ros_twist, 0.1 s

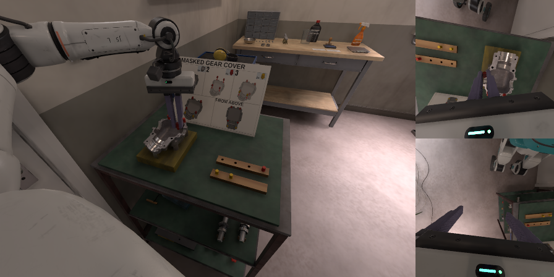R 401 -263 1172, 0 0 -100, 0 100 0, 128. L 462 389 1030, 0 -1 -100, -53 85 -1, 11. Base. Head 34 41. Camera 140 47 1358, 63 43 -65, 56 -83 0

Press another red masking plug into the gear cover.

right_twist: {linear: {x: 0.000, y: 0.000, z: 0.000}, angular: {x: 0.00, y: 0.00, z: 0.00}}
right_gripper: {position: 0.128}
left_twist: {linear: {x: -0.078, y: 0.216, z: -0.023}, angular: {x: 0.00, y: 0.00, z: 0.00}}
left_gripper: {position: 0.000}
cmd_vel: {linear: {x: 0.000, y: 0.000}, angular: {z: 0.00}}
head: {pan: 0.00, tilt: 0.00}
